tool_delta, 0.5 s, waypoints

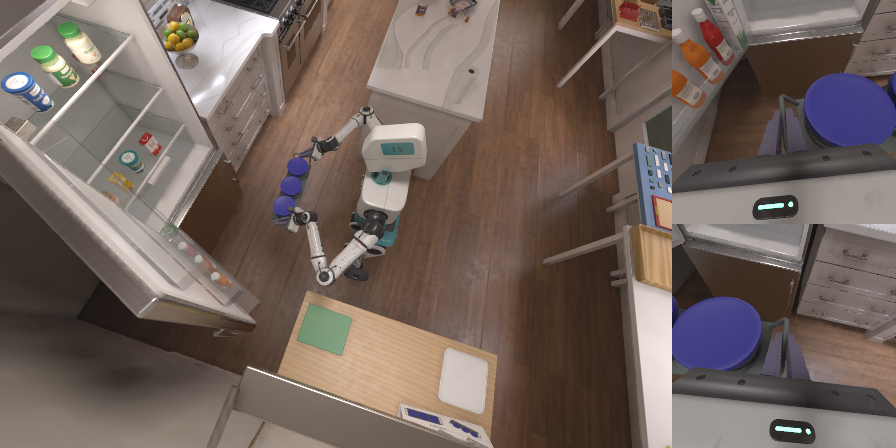R -95 1480 1053, -69 71 16, 22 0 98, 9. L -203 1480 603, -69 71 17, 24 0 97, 9. Base. Camera 1704, 7 92 38, 100 -8 0

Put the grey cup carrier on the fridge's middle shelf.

R501500497500501500491 L501500497500501500491 B643499487
